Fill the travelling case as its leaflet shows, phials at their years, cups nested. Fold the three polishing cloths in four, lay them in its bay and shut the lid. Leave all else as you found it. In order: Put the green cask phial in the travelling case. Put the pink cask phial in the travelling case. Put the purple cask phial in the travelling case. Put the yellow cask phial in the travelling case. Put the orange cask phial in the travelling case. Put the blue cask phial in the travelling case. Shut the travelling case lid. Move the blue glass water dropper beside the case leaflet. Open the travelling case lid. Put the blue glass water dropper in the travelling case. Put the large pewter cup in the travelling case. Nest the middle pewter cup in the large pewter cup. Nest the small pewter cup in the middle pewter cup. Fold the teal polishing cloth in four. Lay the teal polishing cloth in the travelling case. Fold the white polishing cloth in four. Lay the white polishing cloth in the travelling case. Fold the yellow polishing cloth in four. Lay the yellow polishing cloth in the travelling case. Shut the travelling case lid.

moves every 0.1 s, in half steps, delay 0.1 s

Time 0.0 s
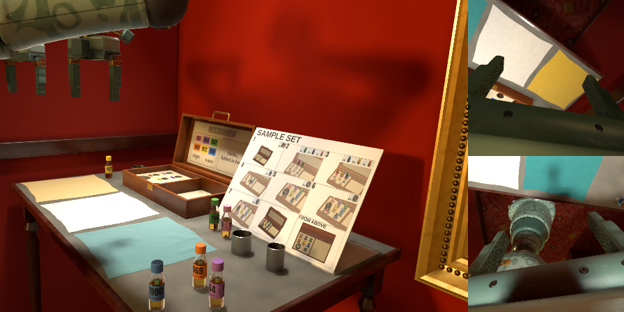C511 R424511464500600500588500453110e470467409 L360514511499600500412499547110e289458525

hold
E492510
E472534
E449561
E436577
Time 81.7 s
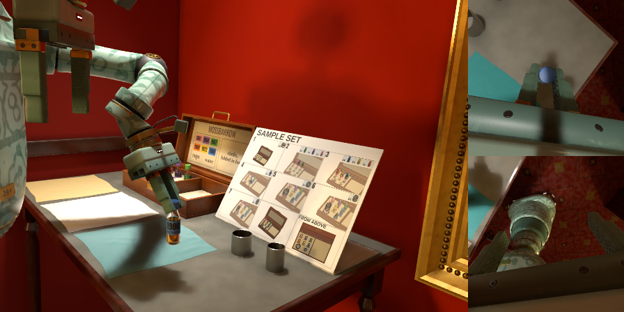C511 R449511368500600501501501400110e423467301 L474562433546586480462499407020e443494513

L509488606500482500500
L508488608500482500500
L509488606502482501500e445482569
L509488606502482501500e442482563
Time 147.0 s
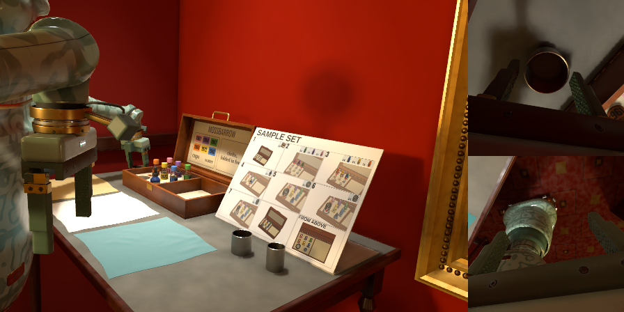C511 R449549368500600501501501400110e433508299 L407591626508598516588500453070e366522557

hold
L498498499500500500492
hold
hold
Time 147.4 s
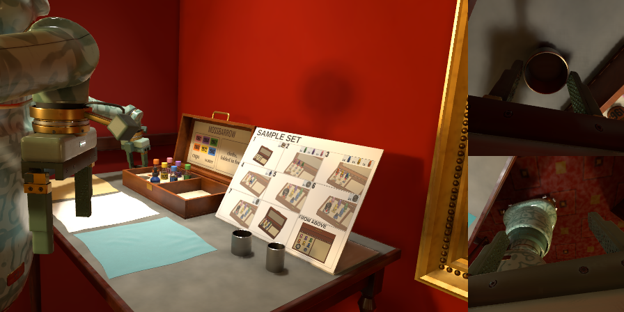C511 R449549368500600501501501400110e433508299 L407591626508598516588500453062e366522557

L500500500500500500489
hold
hold
hold
L500498500500500500494
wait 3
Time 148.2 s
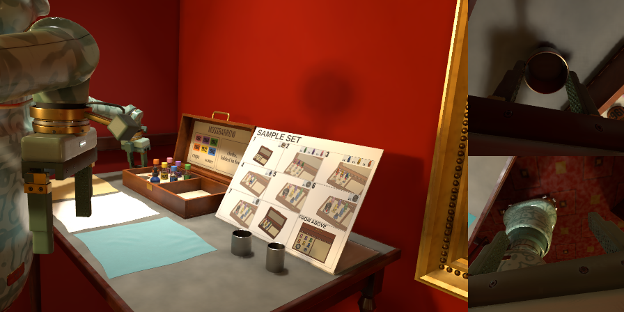C511 R449549368500600500501500400110e433508299 L407591626508598516588501453057e366522557

L498482499
L498462496
L496440495e483490493
L498426492
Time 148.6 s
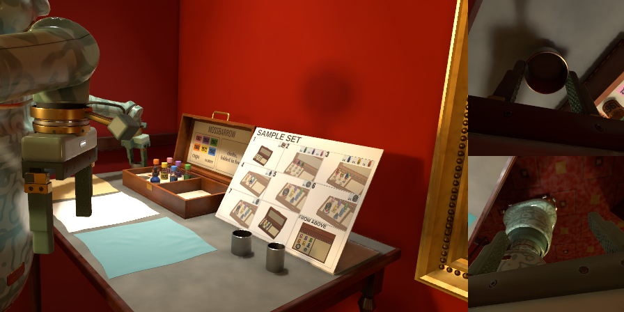C511 R449549368500600500501500400110e433508299 L407586626508598516588501453057e365521557

L499428476500504500500
L499436454500510500500
L499460428498518499500
L504482407498526499500e432490469
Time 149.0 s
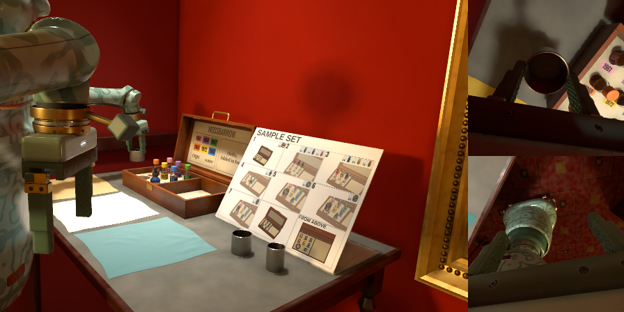C511 R449549368500600500501500400110e433508299 L407571617509598516585501447057e355515553

L520496401498530499500e445498474
L536500404497530501500e468500484
L550506413497530501500
L551512426498526499500
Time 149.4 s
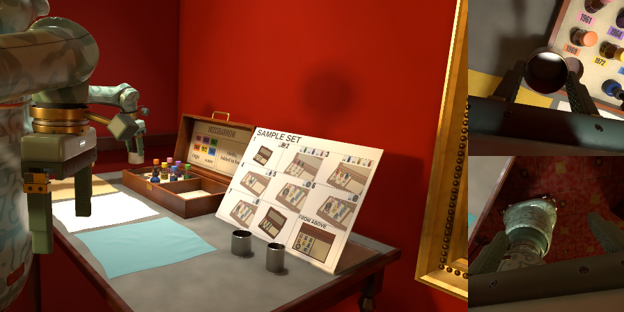C511 R449549368500600500501500400110e433508299 L414571597512598513571501430057e347515549

L537524448498518499500
L521536471498510499500
L508540488
L502532497500502500500
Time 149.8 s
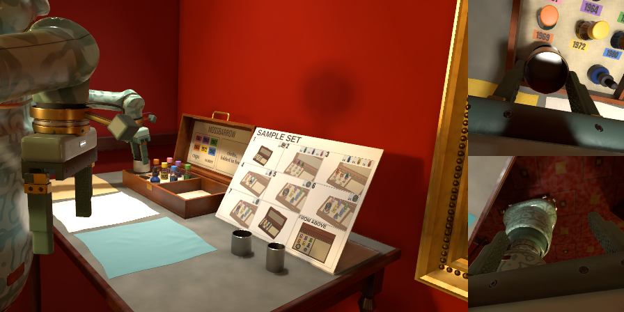C511 R449549368500600500501500400110e433508299 L419577589513598512565500424057e347516549

L498516499
L498504499
hold
hold
L500502500
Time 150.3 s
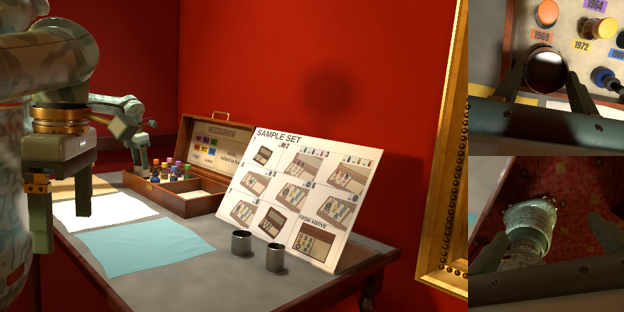C511 R449549368500600501501501400110e433508299 L419580589513598512564500423057e348517550

L500504500
L500506500
L498506499
L498506499
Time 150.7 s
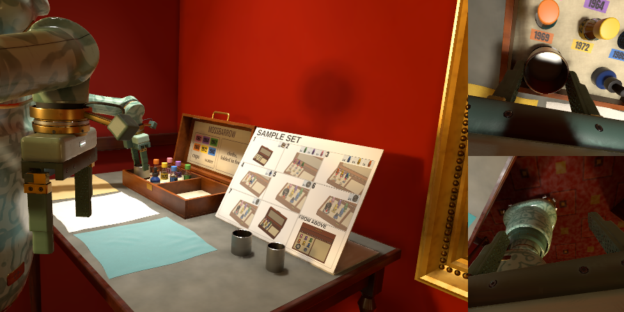C511 R449549368500600501501501400110e433508299 L419581589513598512564500423057e348517550

L500506500
L500506500
L500508500
L498512499e500512500
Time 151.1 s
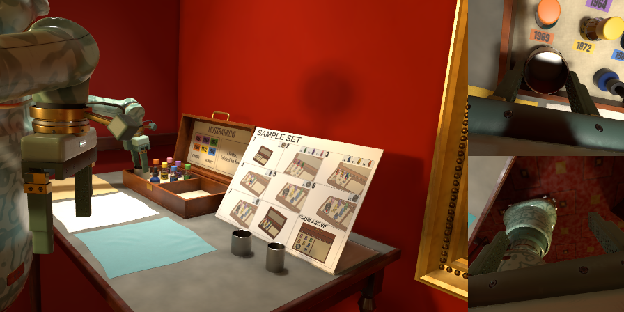C511 R449549368500600501501501400110e433508299 L419583589513598512564500423057e348518550

L498514499
L500514500
L500512500
L498512499
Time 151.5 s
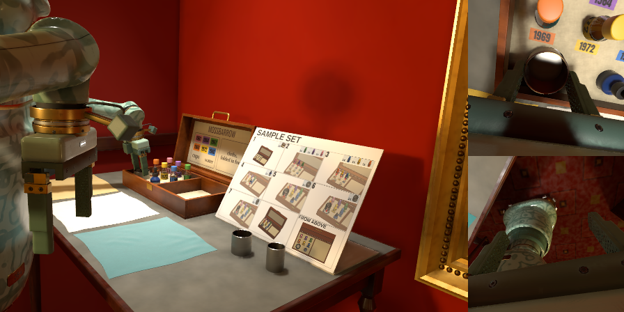C511 R449549368500600501501501400110e433508299 L419586589513598512564500423057e348519550

L498512499
L500508500
L500504500
hold
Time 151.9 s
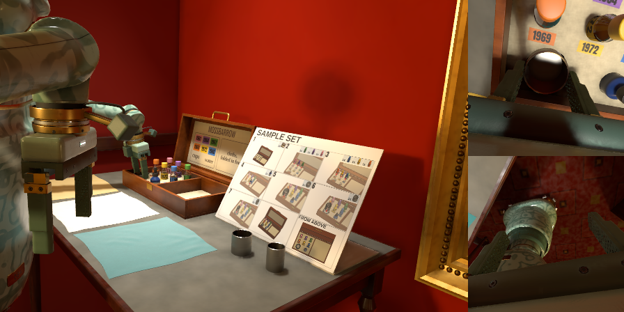C511 R449549368500600501501501400110e433508299 L419589589513598512564500423057e349520550

hold
hold
L497500501500500500511
hold
L500498500
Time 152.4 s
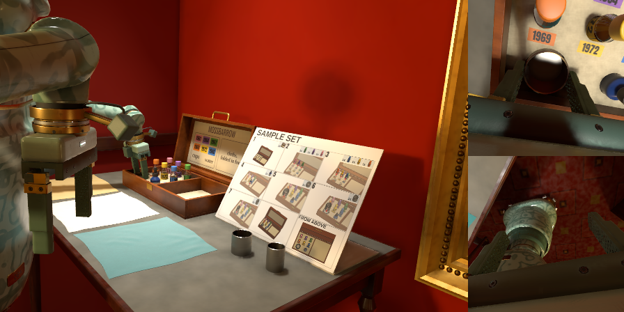C511 R449549368500600501501501400110e433508299 L419589589513598512564500423068e348520550

hold
L498490499
L498474499
L497454498
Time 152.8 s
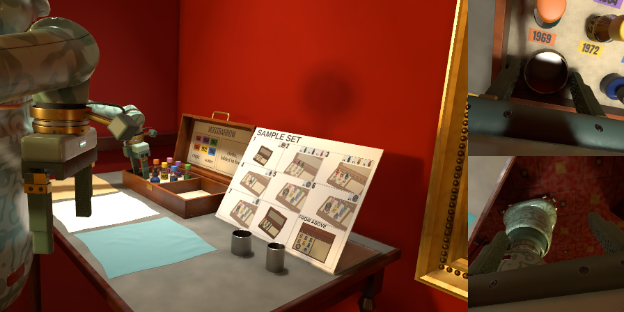C511 R449549368500600501501501400110e433508299 L419588589513598512564500423068e348520550

L497436498
L501426491e493484496
L509426482500502500500
L526444464499508502500
